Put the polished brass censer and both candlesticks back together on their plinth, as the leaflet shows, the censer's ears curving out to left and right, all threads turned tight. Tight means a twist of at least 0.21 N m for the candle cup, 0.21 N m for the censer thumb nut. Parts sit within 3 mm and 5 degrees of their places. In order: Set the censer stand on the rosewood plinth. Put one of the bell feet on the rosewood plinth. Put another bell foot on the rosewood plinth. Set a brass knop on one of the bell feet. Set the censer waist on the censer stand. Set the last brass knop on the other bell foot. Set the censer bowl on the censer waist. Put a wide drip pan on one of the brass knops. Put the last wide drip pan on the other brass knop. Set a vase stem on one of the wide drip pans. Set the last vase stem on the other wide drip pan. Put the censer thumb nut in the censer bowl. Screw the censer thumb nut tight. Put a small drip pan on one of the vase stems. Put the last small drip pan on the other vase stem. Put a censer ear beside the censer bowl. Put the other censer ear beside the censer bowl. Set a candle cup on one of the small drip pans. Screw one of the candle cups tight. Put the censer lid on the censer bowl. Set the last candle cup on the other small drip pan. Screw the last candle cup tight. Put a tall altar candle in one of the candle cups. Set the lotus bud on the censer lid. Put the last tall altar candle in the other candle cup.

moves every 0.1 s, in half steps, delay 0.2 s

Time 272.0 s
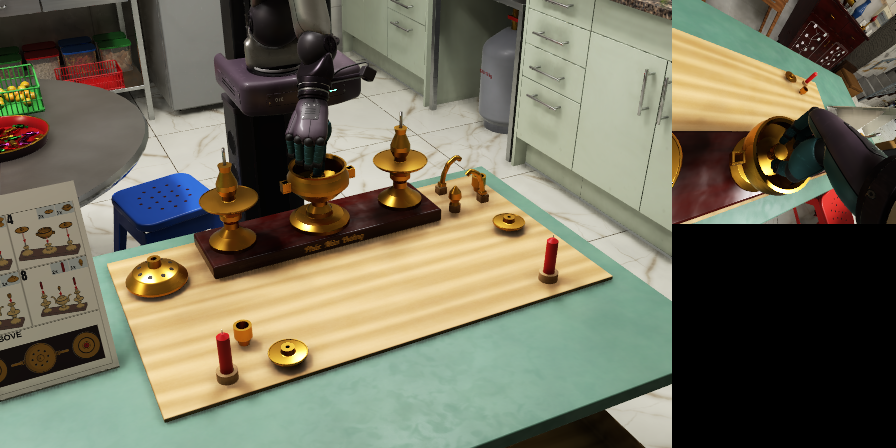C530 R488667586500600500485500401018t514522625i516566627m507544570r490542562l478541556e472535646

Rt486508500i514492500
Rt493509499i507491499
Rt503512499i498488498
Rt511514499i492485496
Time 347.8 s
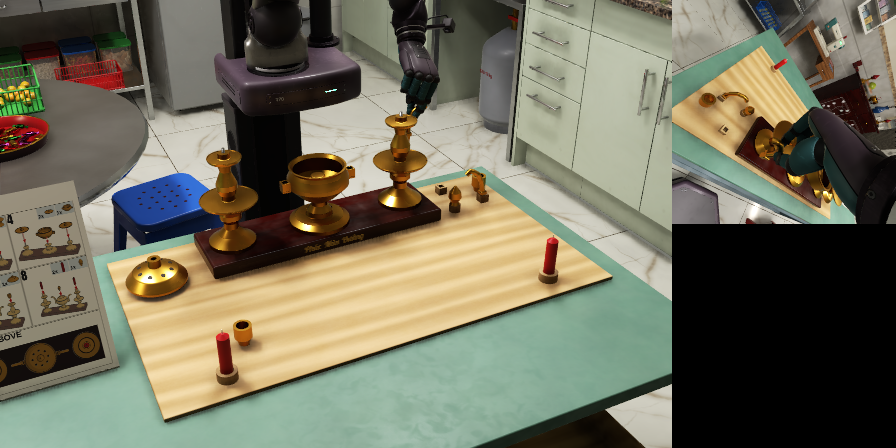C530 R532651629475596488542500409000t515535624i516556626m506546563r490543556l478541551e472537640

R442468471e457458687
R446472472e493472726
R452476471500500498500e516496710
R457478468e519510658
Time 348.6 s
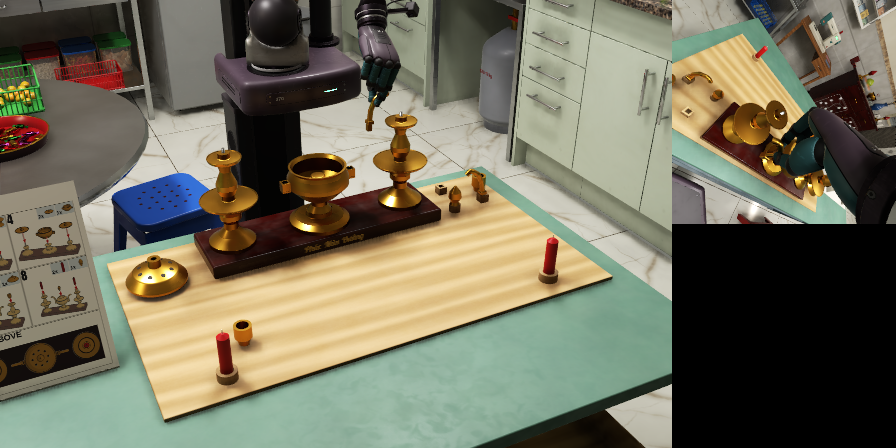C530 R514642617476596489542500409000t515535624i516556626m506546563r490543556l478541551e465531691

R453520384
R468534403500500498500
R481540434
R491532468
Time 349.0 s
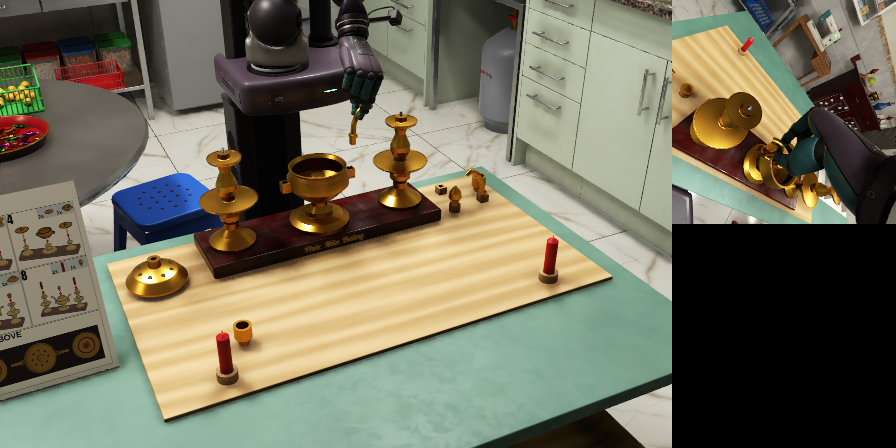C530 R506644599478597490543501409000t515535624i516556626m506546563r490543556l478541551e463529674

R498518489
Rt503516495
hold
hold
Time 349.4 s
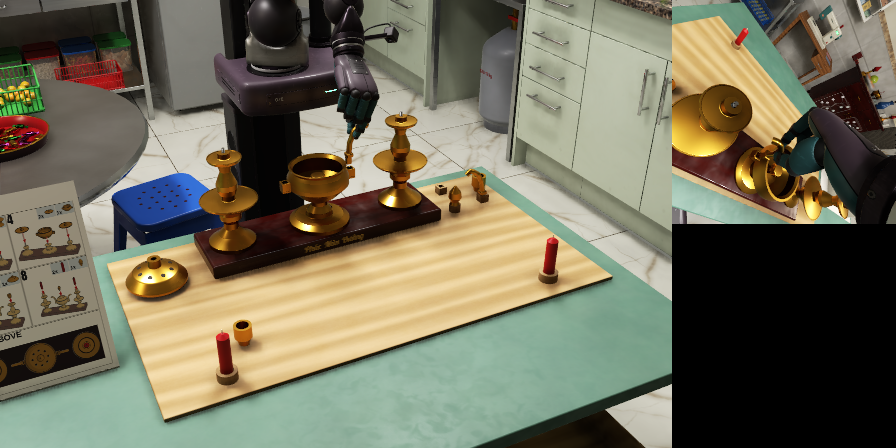C530 R505649595478597490542500409000t515535624i516556626m506546563r490543556l478541551e461530664

R500498500500498500500
R500502502498496500500
R499508504498492498500
R499512504
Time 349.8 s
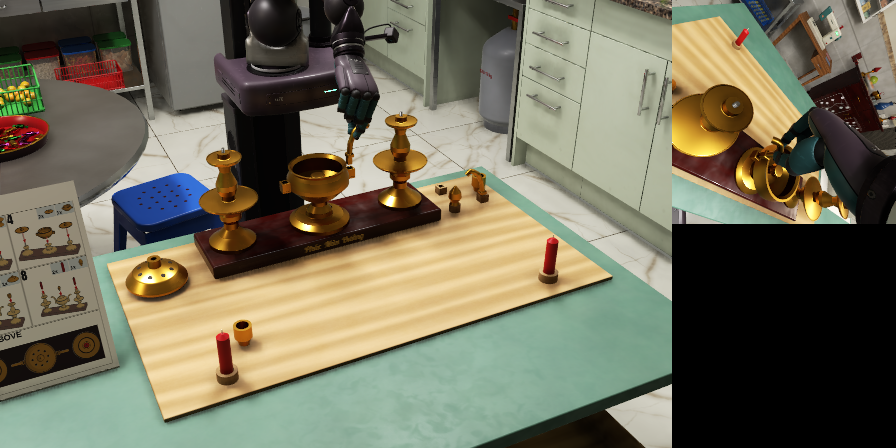C530 R506649595478597489543500410000t516535624i516556626m506546563r490543556l478541551e461530663

R500512502
R500510502
R498510502
R498510502
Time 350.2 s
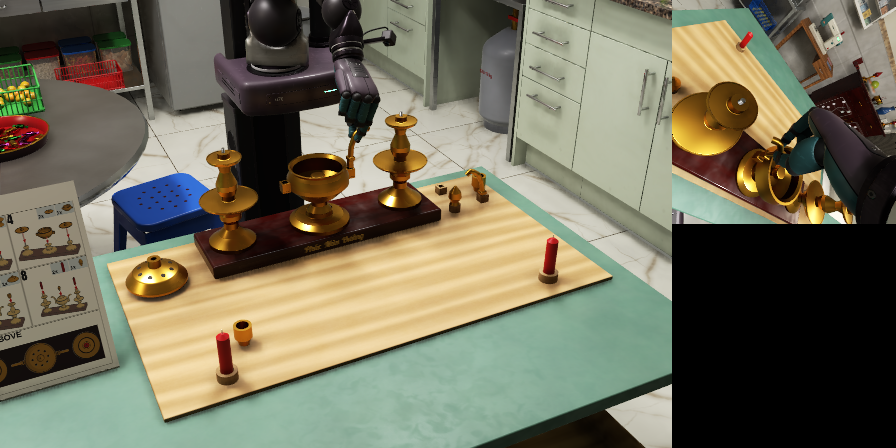C530 R506651595479597488546499411000t516535624i516556626m506546563r490543556l478541551e461531661

R498510502
R498510502
R498510500
R498510500
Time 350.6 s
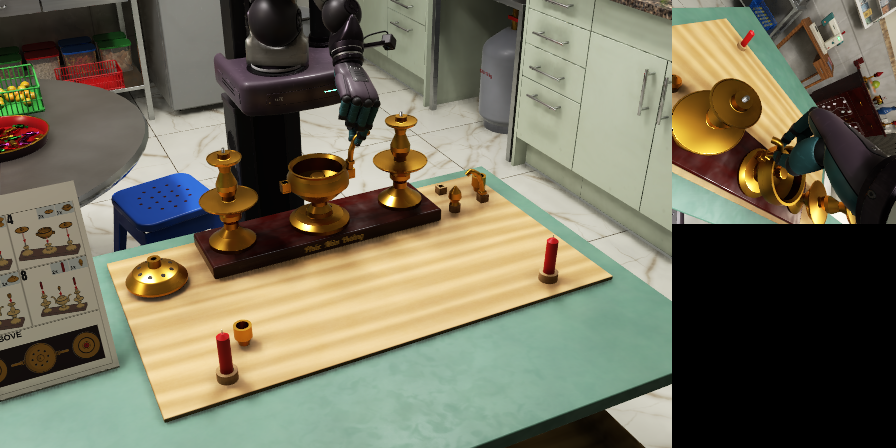C530 R506653595479597488546499411000t516535624i516556626m506546563r490543556l478541551e461531658

R498510500
R500508502
hold
R498498502
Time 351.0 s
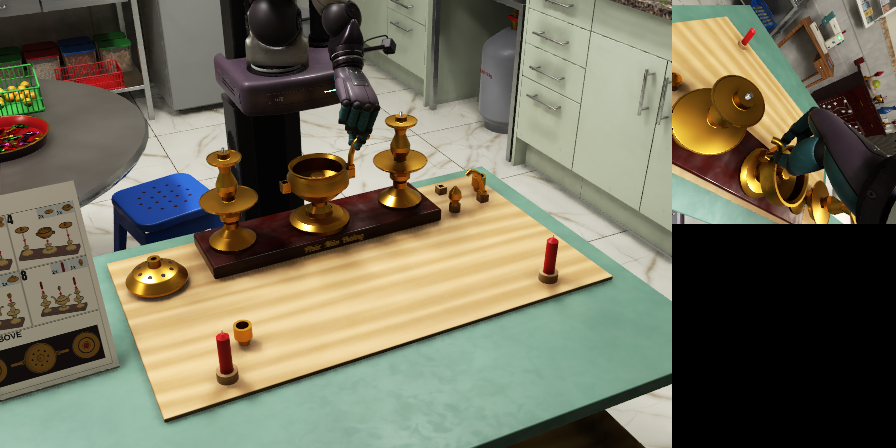C530 R506655595479597488546499411000t516535624i516556626m506546563r490543556l478541551e460532654

hold
hold
hold
hold
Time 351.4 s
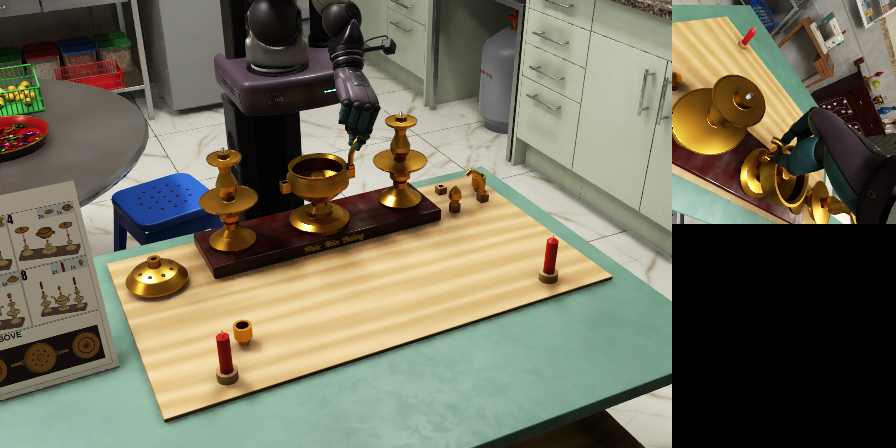C530 R506655595479597488546499411000t516535624i516556626m506546563r490543556l478541551e460532655

hold
Rt502514496i502486495
R498496502t501506498i501494498
R498476502t500499500i500501500
R502450502t500497500i500502500
R521426508500502498500t500496500i499504500
R542416514501502496500t500488500i499514499m500500502r500499502l500499502
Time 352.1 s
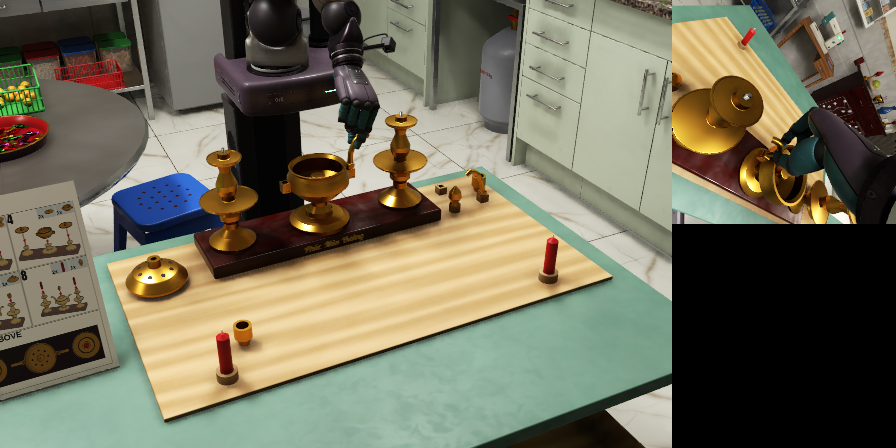C530 R506651595479597488545499411003t515533625i516557626m506546563r490543556l478541551e461531661

R567418522503500492500t500490500m500497505r500498506l500498505
R587430527506500491500m500499504r500498504l500499504
R600456534508500491500i500503500m500499507r500497504
R608484535508502491500m500500506r500498504l501500502
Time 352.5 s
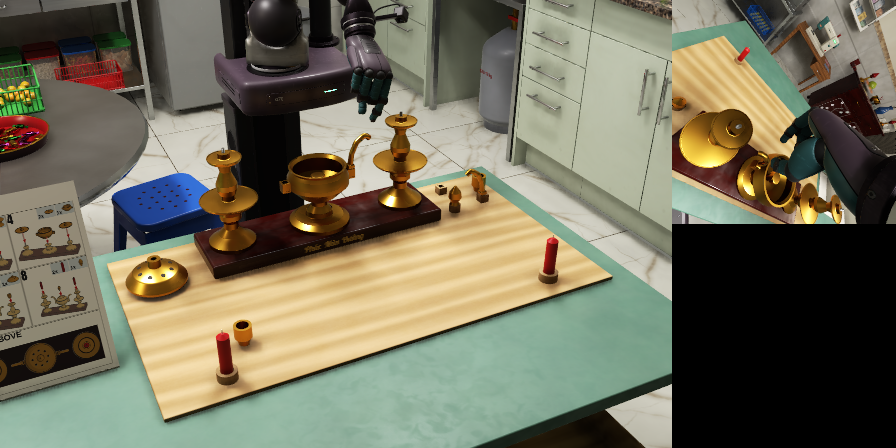C530 R516637598482598489545498411019t515523625i515570625m506543567r490541560l478540555e464530676

R608512533506502491500m500500502
R608530531504502489500m500500502l500500502
R606544533504502489500m500500502r500500502l500500502
R602552532504502490500m500500502
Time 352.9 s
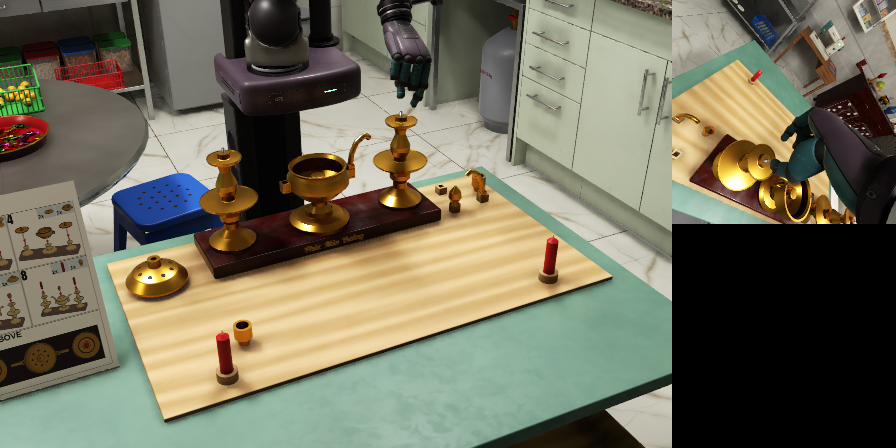C530 R536637604487599493544499410020t515522625i515571625m506544571r490539564l479540557e464531660

R596564531506502491500m500500502r500501501l500500502
R588574530506502491500r500501501
R577586526504502490500
R569592524504502490500l501499501
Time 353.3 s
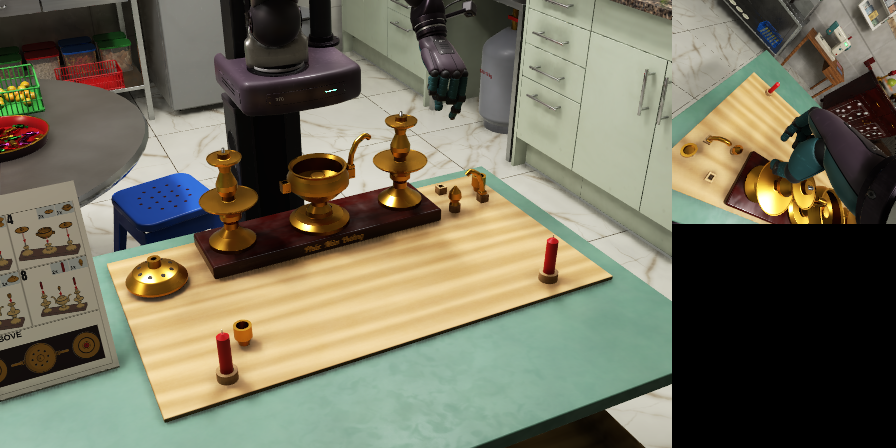C530 R554648610493600497543500410020t515522625i515571625m507543574r490540565l478540559e476538638

R561596523504500491500
R553594520504500491500
R536580514501500492500
R519562507
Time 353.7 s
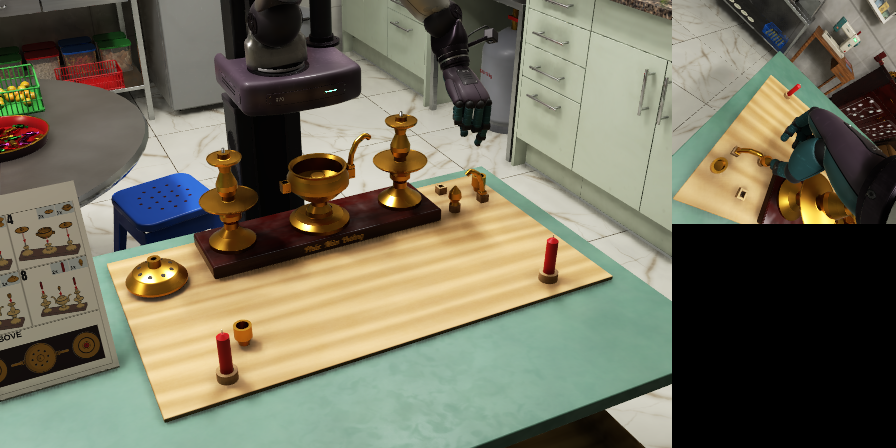C530 R566665614498600500542501409020t515522625i515571625m507543574r490540566l479539560e492550626

R506534503
R500514502500500498500
hold
hold
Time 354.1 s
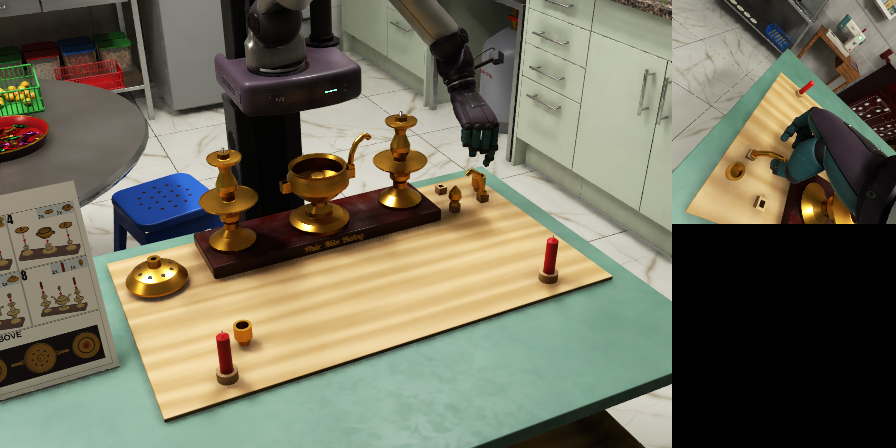C530 R569673615500600500542500409020t515522625i515571625m507543574r490540566l479539560e499556623

hold
R498518502500502500500t500506500i500495500
R498538502500504500500e524532480
R498550502i500495500
R498546502t500505500i500495500
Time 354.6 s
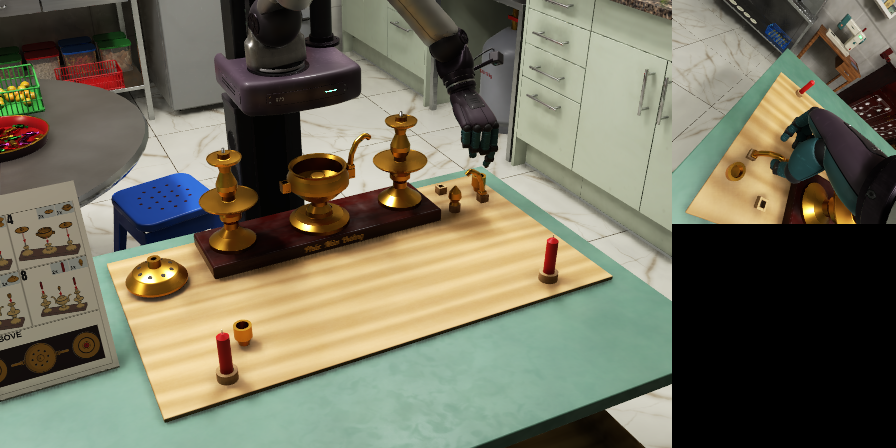C530 R569675615500600500541500409016t515525625i515569626m507543574r490540566l479539560e500558621

R495530503t499505500i500495500
Ri500494500
R496502501t500505500i501494500
Rt500505500i500494500
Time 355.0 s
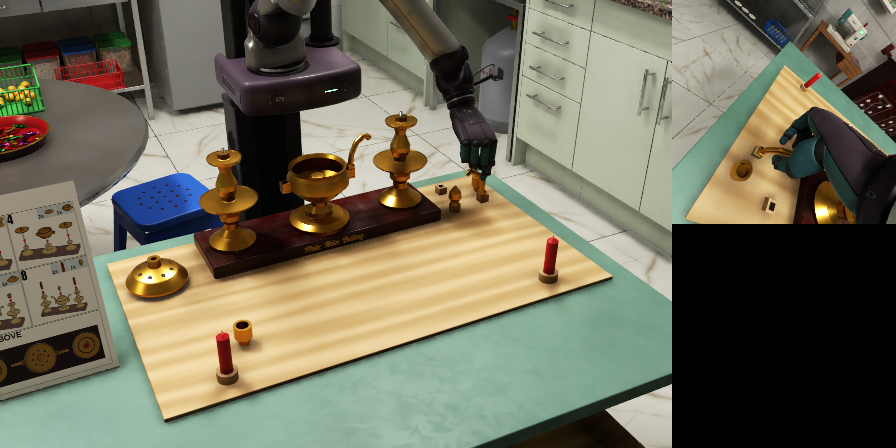C530 R569683615500600500540500408007t515531625i515563626m507543574r490540566l479539560e504562619

Rt500505500i501494500
Rt500502500i500498500
Rt501506498i501493498m500500499r500500499l500500499
Rt501511496i502488495m500500497r500500497l500500497
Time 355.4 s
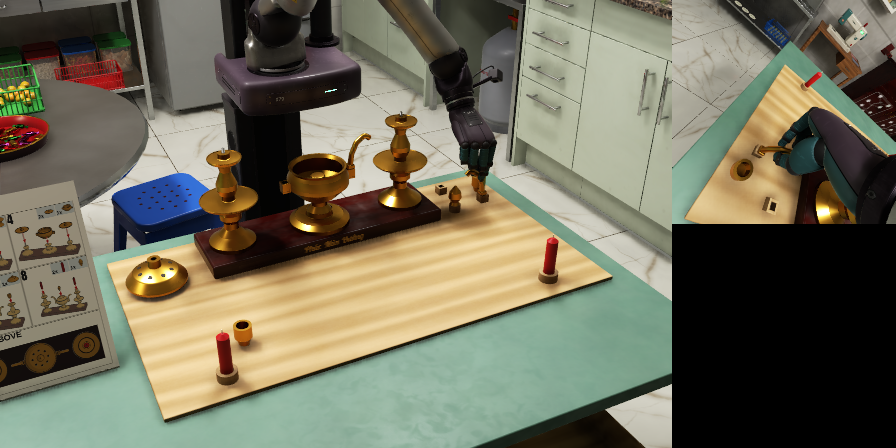C530 R569683615500600500540500408001t515535625i516558626m507543574r490540566l479539560e504562619

Rt502515494i503485493l501500497
Ri502486494m500500497r500500497
Rt501516495i502485495m500500497r500500497l501501497
R498496502m500500497
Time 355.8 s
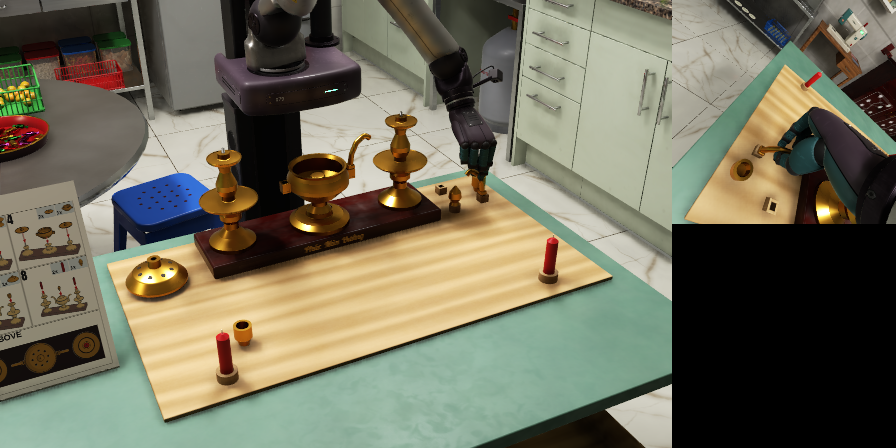C530 R569683615500600500540500408000t515536624i516556625m507543572r490540563l479539557e504562619

R498482502m500500497r500500497
R498468502m500500497r500500497l500500498
R498456500
R498452500i503485494m500500497r500501497l500500498
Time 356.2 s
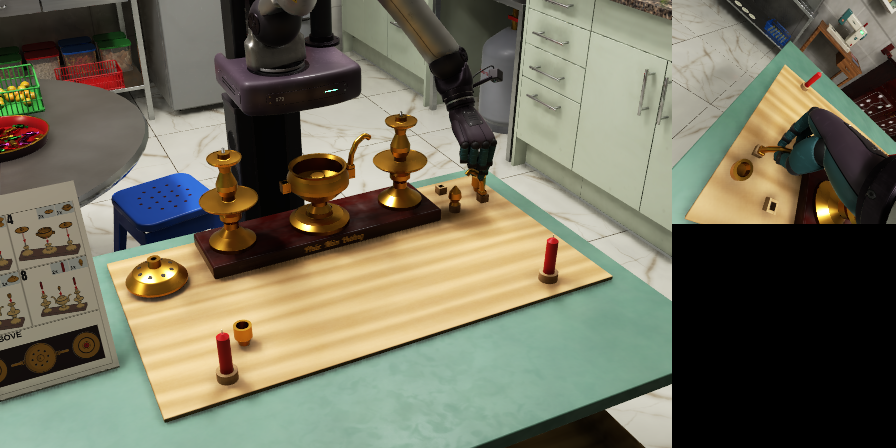C530 R569682615500600500540500408000t515536625i516557626m507544568r490540560l479540555e503561620

R498454502
R498460502t502515495m500500497l500501498
R498474502
R498488500m500501498r499501499
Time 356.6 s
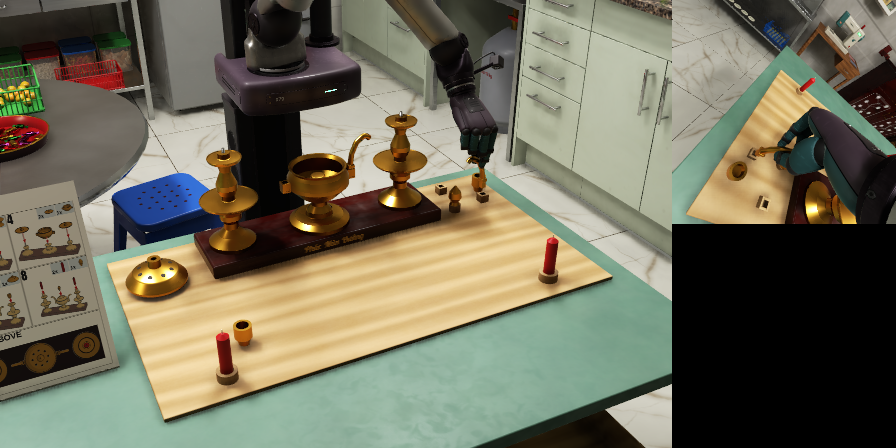C530 R569674615500600500540500408000t514536624i517556626m507544565r491541557l479540552e498555623

hold
hold
Rt503515495r500502499l500501500
R496494499
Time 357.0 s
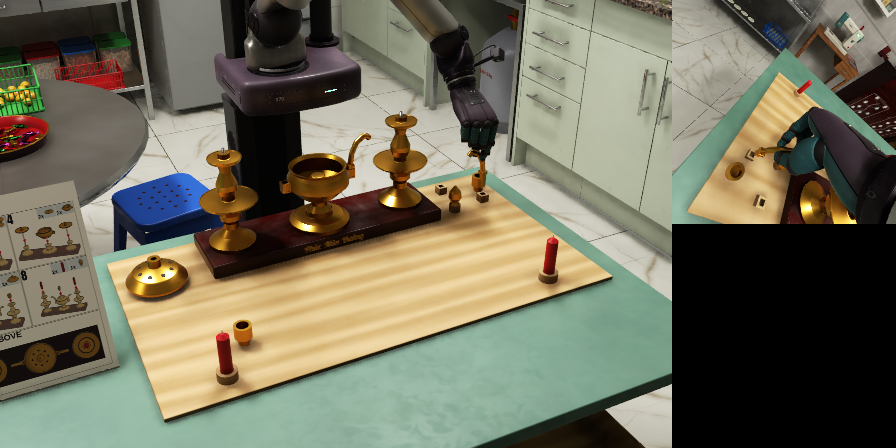C530 R569672615500600500540500408000t514536624i517556626m507545563r490541556l479541551e498555623

R484474485
R469452468
R450430449498502500500
R438418434
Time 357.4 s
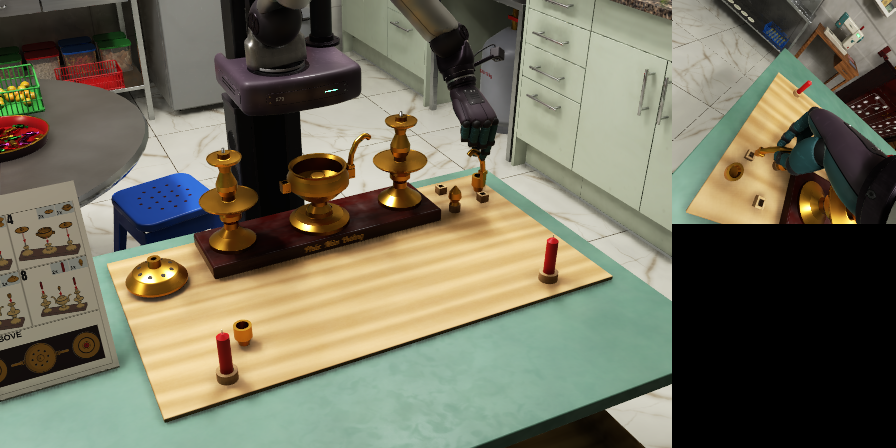C530 R568669613500600500540500408000t515536625i517556626m507545563r490543556l478542551e494552624

R429414429498502502500
R424416426
R415424428498500502500
R406432433498500502500
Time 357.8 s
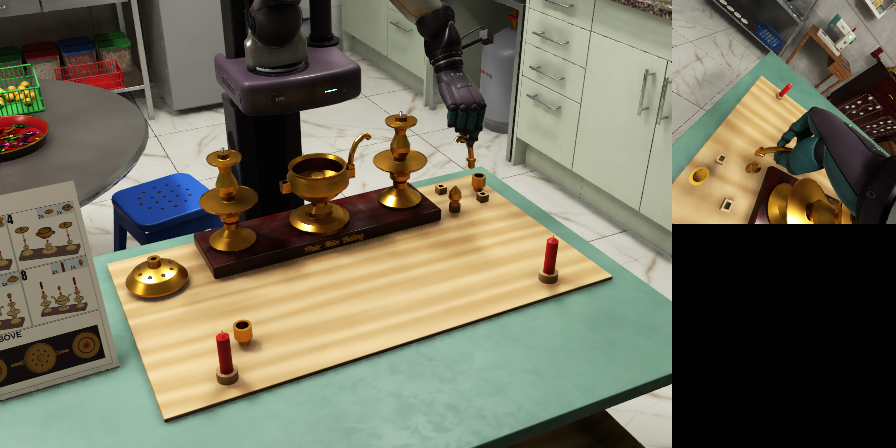C530 R557655602500600499539499408000t515536625i517556626m507545563r490543556l478542551e478542632

R395444439
R386456443498500502500
R379468448
R375476451498502502500
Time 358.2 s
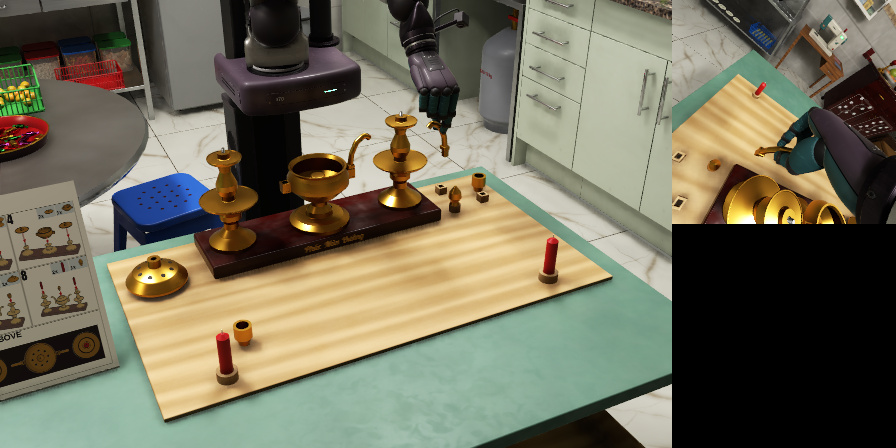C530 R541644590499600498539498408000t515536625i517556626m507545563r490543556l478542551e464535644

R372478455
R372480455498502502500t504515495
R372480455
R372482455496500501500
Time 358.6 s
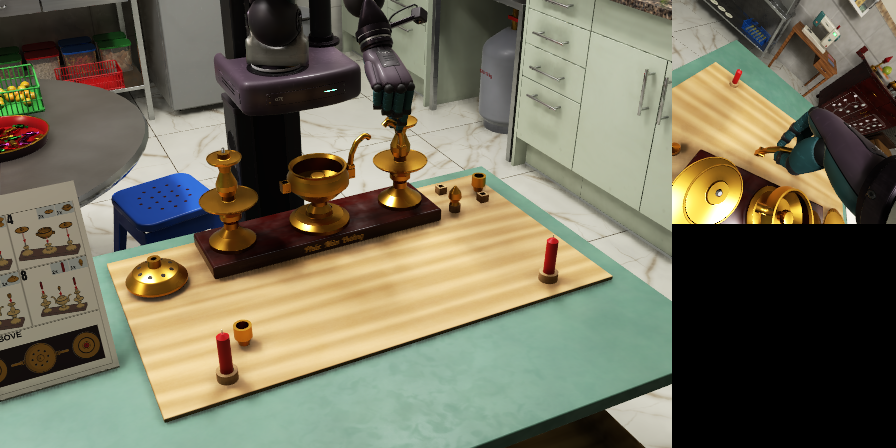C530 R519640580498600497538498408000t515536625i517556626m507545563r490543556l478542551e457532655

R372482455
R371484459498502502500e399520509
R370496477498502502500e383530510
R372512500e385534520
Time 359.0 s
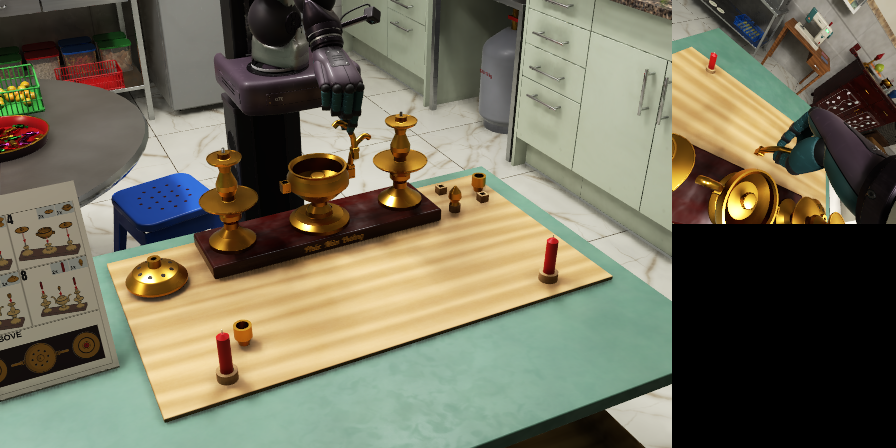C530 R496637572498600495538496408000t516536625i517556626m507545563r490543556l478542551e445533659

R389536531496502501500e421524535
R411554553e471506540
R444562551e519490520
R469554535500500502500e550482495
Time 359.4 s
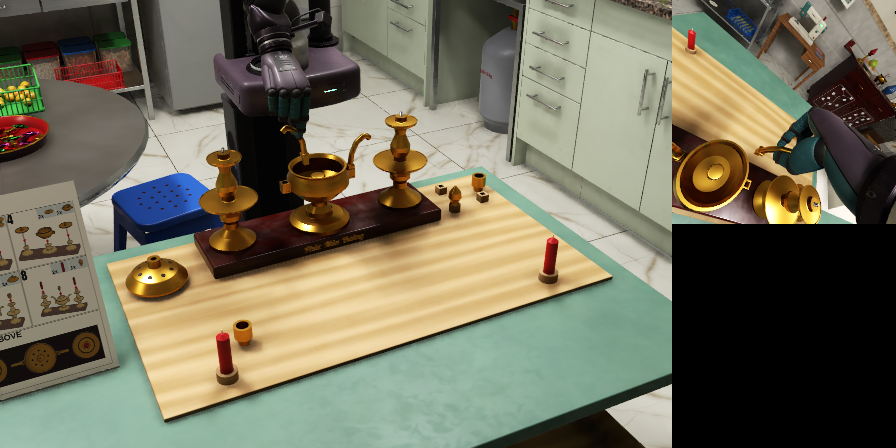C530 R475640573497600493537495407000t516536625i517556626m507545563r490543556l478542551e429537664

R489534514e543486485
Re524492490
R498504502
hold
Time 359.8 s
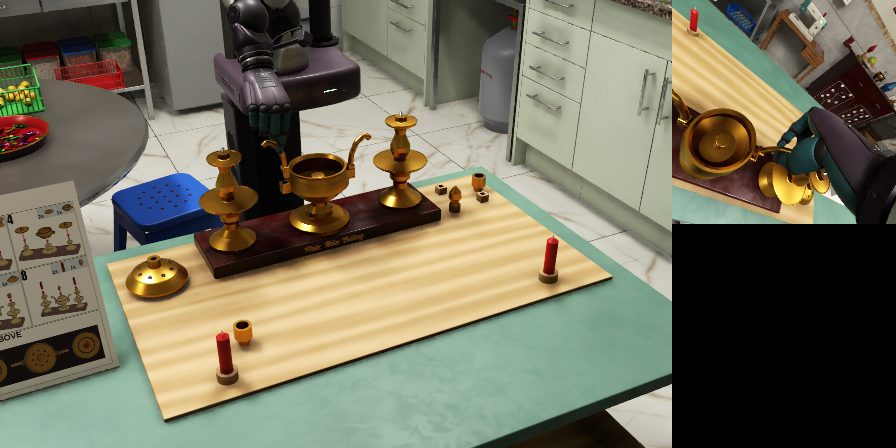C530 R469649578496600493537495407000t516536625i517556626m507545563r490543556l478542551e436535663

hold
hold
R500504502502498502500
R500508502501498504500
R500510502
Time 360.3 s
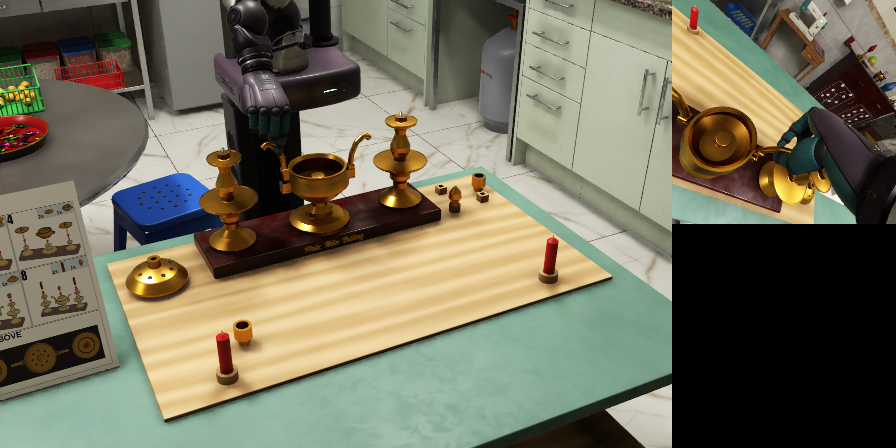C530 R469649579496600493538495407000t516536625i517556626m507545563r490543556l478542551e436535663

R500510502502498502500
R500510502
R498510502
R500510500
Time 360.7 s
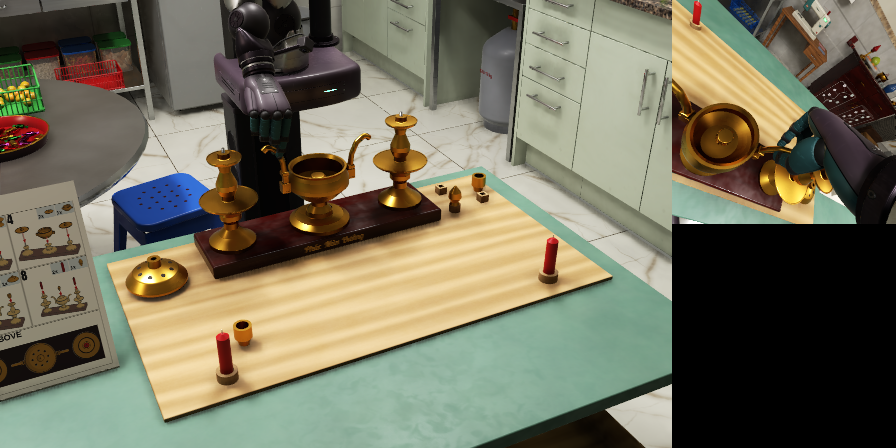C530 R469651579494600494539497408000t516536625i517556626m507545563r490543556l478542551e438534661

R502510500e537494488
R500510500e535496488
R500510502e528496489
R500510502e523498486
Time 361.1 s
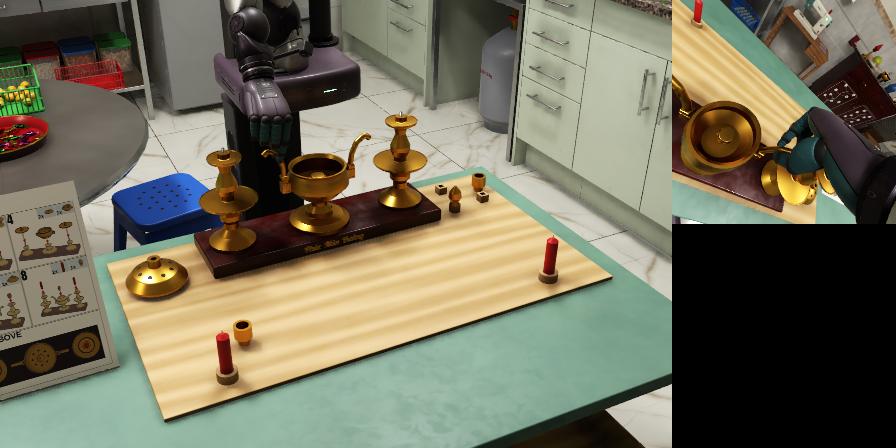C530 R469653579494600494539497408000t516536625i517556626m507545563r490543556l478542551e444533658

R500510502e521498487
Re514500490
R500498502
hold
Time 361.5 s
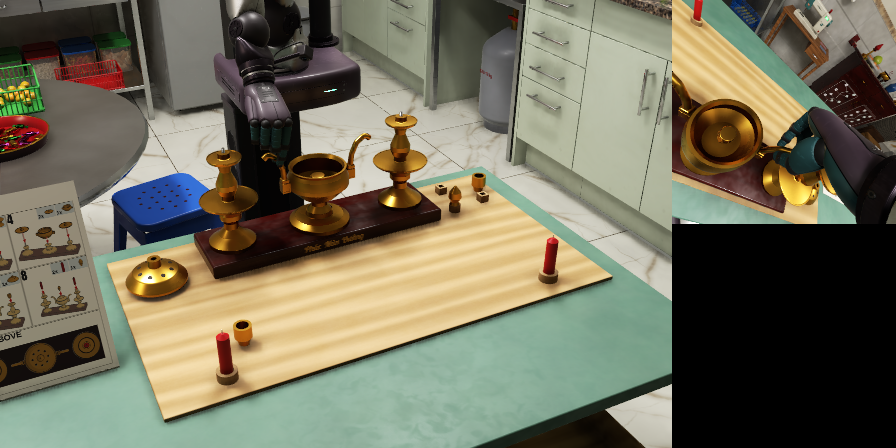C530 R469655578494600494539497408000t516536625i517556626m507545563r490543556l478542551e447533656

hold
hold
hold
hold
hold
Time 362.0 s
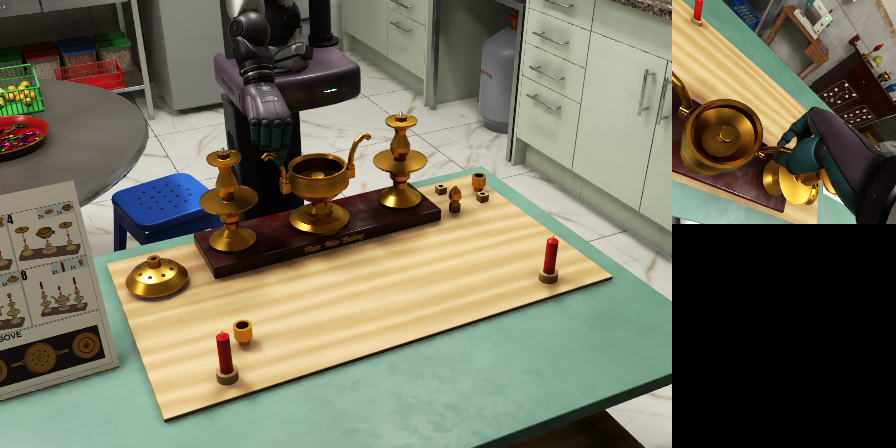C530 R469655579494600494539497408000t516536625i517556626m507545563r490543556l478542551e447533657

hold
Re518496499
hold
Re531496499
hold
Re531496497
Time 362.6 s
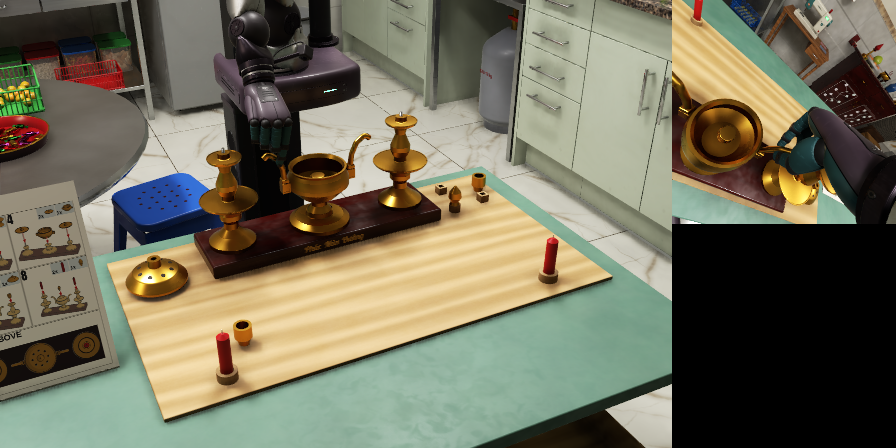C530 R469655579494600494539497408000t516536625i517556626m507545563r490543556l478542551e449532657

Rt501509497i501491497
Rt500502500i500498500
R500492502500502500500t500498500i500502500
R498476502t500496500i500504500
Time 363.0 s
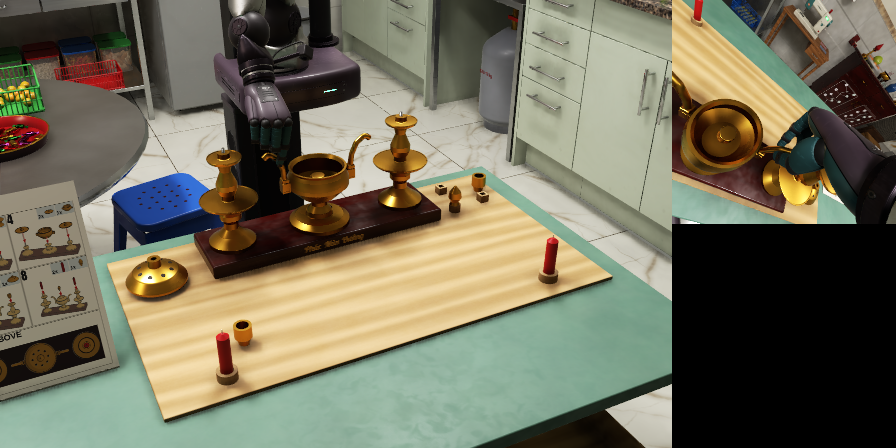C530 R469655579494600494539497408000t516535625i517557626m507545563r490543556l478542551e454532656

R498458502t500493499i499508499m500500502r500499501l500499501
R496448487t500481499i499520499r500499502l500500503
R494444462500500498500m500499507r500498506l500499503
R487456433t499487500i499513500m500500506r500499504l501498506
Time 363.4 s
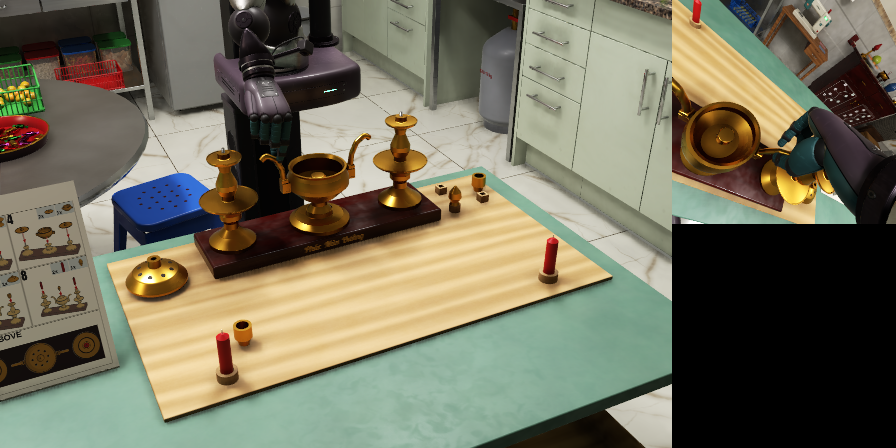C530 R469650579494600494538497408008t516530624i516562626m507545564r490542556l478541551e456530662

R482486405502502498500m500500506r500497504
R481520389502502498500t499499500m500500505r500498503
R481538379503502496500r500499503l500500502
R481544377503502496500r500500502l500500502
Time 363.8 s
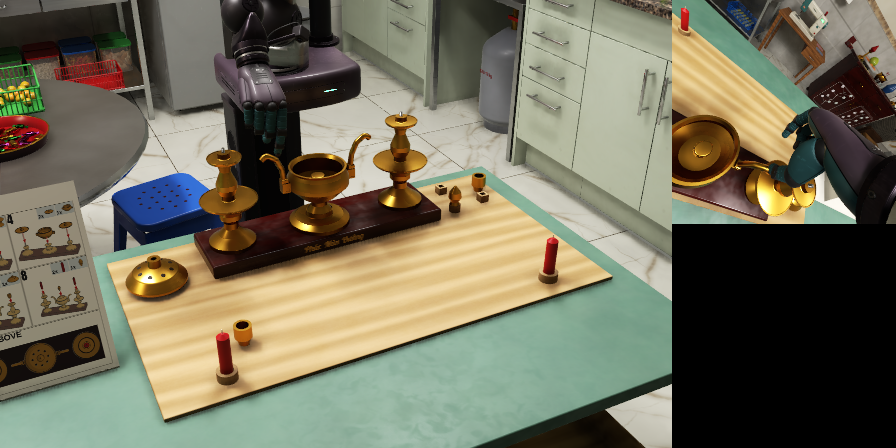C530 R467644566495600495538497407032t515515624i515579625m507544571r490540562l479539557e455532653

R481544379r500500502
R483544379500502498500r500500502
R482544381500502498500
R482548381r500501501
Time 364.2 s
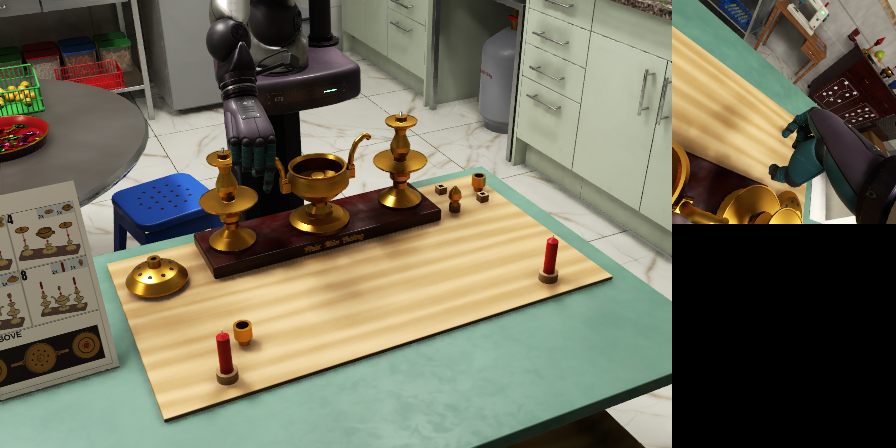C530 R464652544497600497537499407031t515515624i515579626m507544574r490539565l478539559e452541631

R484556385500500498500
R485566392501502496500m499500501
R486576398501502496500e504596407
R484584406500502498500e503604413
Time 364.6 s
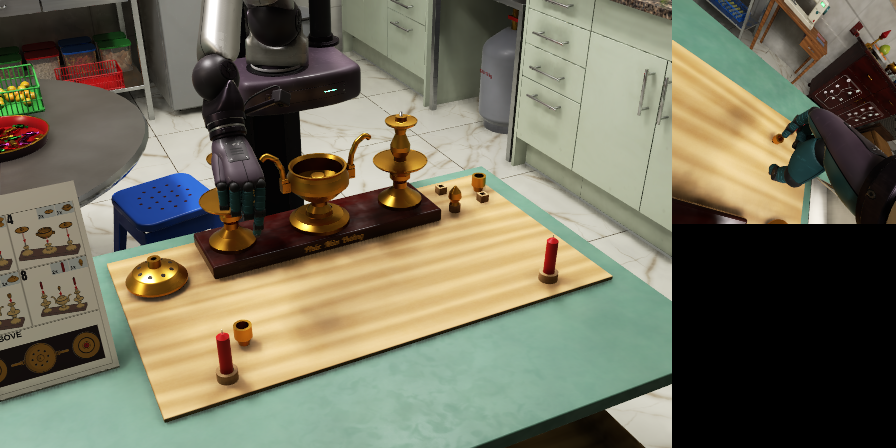C530 R461661523498600499537500407031t515515624i515579626m507544574r490540566l479539560e452555613

R489590413500500498500e502610419
R489588425
R493576450498502498500
R496556475
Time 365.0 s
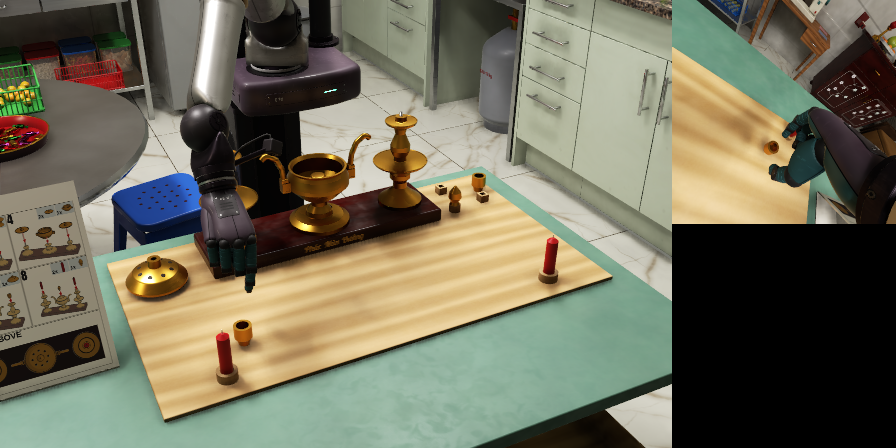C530 R459677506499600501536501407031t515515624i515579626m506544574r490540566l479539560e453574599

R499528492
hold
hold
R500500502500500500500
